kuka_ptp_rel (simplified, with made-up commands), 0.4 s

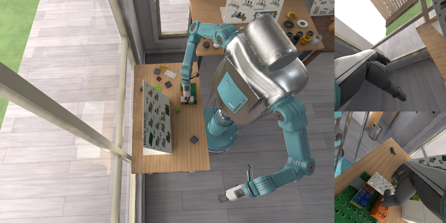R joints -1 60 -44 116 53 -33 -24, 261 -219 72, 0 0 -100, 46 89 0, 23, tips 17 21 105, 17 73 106, 7 45 64. L joints -7 51 22 120 51 -78 10, 400 439 282, 0 0 -100, -100 0 0, 96, tips 15 12 123, 21 -106 124, 4 -106 125. Torso joints 402. Base. Camera 648 279 1332, -15 -34 -93, -89 45 -2

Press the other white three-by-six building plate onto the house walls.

R: PTP_REL {A1 1.81, A2 11.30, A3 2.43, A4 -3.24, A5 17.95, A6 6.84, A7 -5.93}
R: GRIP(26.1)
R: SET_thumb({thumb_x -0.6, thumb_y -1.8, thumb_z 1.3})
R: SET_index({index_x -0.5, index_y 2.0, index_z 1.9})
R: SET_middle({middle_x 0.0, middle_y -0.4, middle_z 6.3})
